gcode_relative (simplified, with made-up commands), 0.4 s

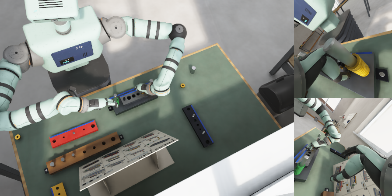R 415 46 226, 0 37 -93, 35 87 34, 69, tips 12 -2 104, 20 80 106, 6 81 105. L 328 265 37, -8 5 -100, 70 72 -2, 9, tips 15 -24 90, 15 -54 91, 5 -38 55. Base. Camera 882 -33 1229, -39 23 -89, 44 90 4

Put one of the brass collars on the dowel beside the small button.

T1 G91 G1 X0.0 Y0.0 Z0.0 A0.0 B0.0 C0.0 S69.5
T2 G91 G1 X0.0 Y0.0 Z0.0 A0.0 B0.0 C0.0 S9.1
T2 M100 (thumb) 0.5 1.6 0.2
T2 M100 (index) -0.6 -3.7 1.3
